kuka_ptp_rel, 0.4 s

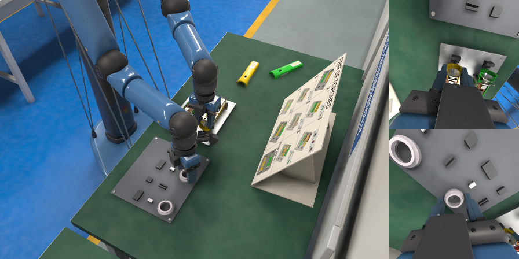R joints 12 23 69 0 -92 104, 563 -315 26, 0 0 -100, -90 44 0, 52. L joints -39 33 57 0 -90 -46, 507 -124 51, 0 0 -100, -99 -10 0, 34. Torso joints 717. Base. Camera 943 -801 940, -38 54 -75, 83 56 -2

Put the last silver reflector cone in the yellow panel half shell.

R: PTP_REL {A1 -0.01, A2 0.08, A3 -0.19, A4 0.00, A5 0.10, A6 0.00}
R: GRIP(33.6)
L: PTP_REL {A1 0.03, A2 0.12, A3 -0.71, A4 0.01, A5 0.58, A6 -0.03}
L: GRIP(61.4)
